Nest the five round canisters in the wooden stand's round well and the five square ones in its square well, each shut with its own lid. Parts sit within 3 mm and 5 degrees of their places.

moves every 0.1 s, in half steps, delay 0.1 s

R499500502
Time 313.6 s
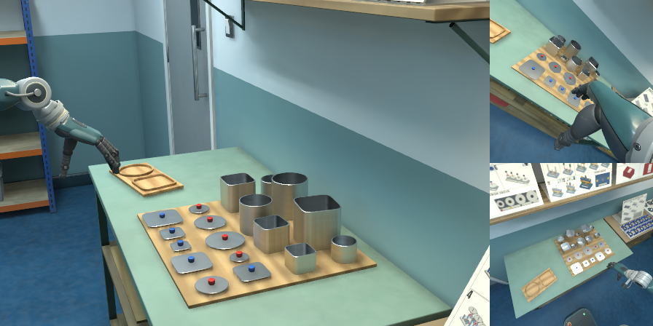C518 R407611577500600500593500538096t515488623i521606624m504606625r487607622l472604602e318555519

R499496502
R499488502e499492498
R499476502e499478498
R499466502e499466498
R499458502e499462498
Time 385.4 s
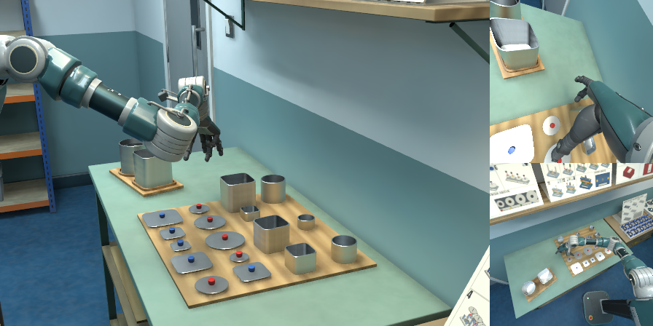C518 R465632661487597480536523590096t516474617i532633607m504590626r479634608l476526569e457587568

R572518428501502498500l498501497
R565520434501502498500l498501497
R547522451t500498499l498501497
R527522470l498501497
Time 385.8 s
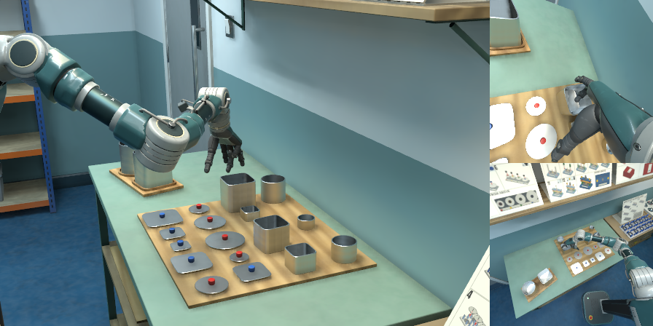C518 R481636647488598482538521590096t516474617i532633607m504590626r479634608l475528565e454589556

R511514487499500498500l498502498
R501506496l498502498
R498500499l498502498
Rl498502497
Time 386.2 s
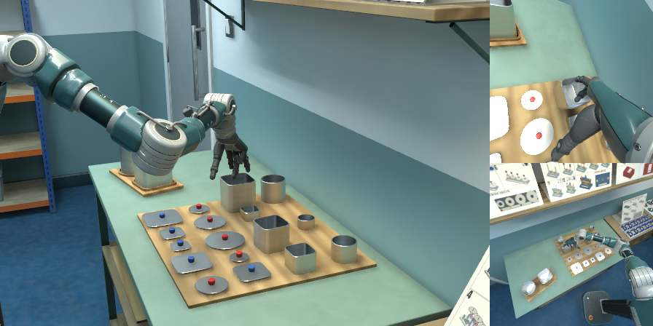C518 R483639644488598482538521590096t516474617i532633607m504590626r479634608l474530561e452590553

hold
Rl498502498
Rl499502498
Rl499502498
Rl499502498
R498500501l499502498
Rl499502498
Rl499501499
hold
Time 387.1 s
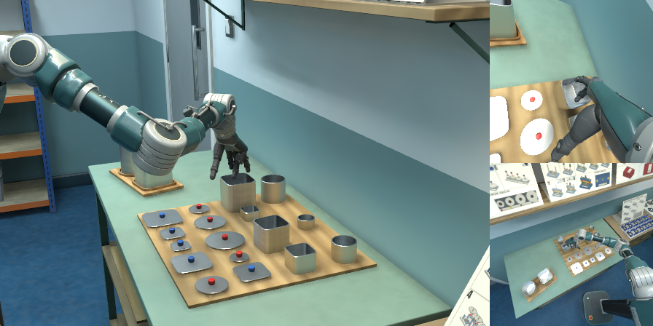C518 R483639644488598482538521590096t516474617i532633607m504590626r479634608l472536554e452590554

hold
R493510496
R490522494501500498500
R492536494
R495544495
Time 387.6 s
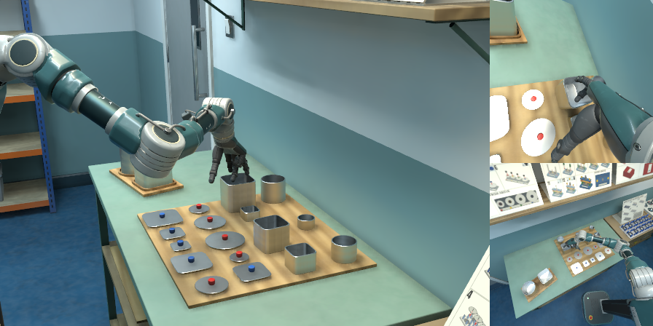C518 R482642644489598482538520590096t516474617i532633607m504590626r479634608l472536554e451591553

R499534502
R501518510
R503504510
hold
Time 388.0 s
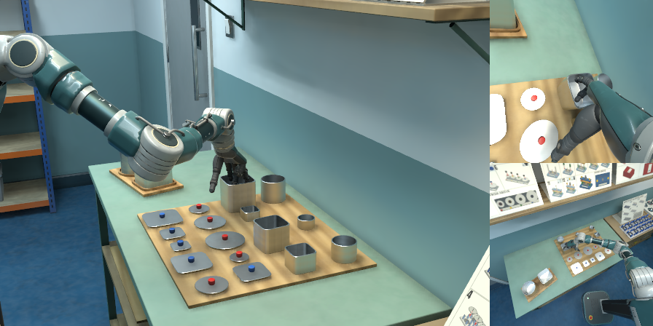C518 R483649645489598482538521590096t516474617i532633607m504590626r479634608l472536554e450593554

R498498501
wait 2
Rm500493500
Rm500491501
Rm499492501
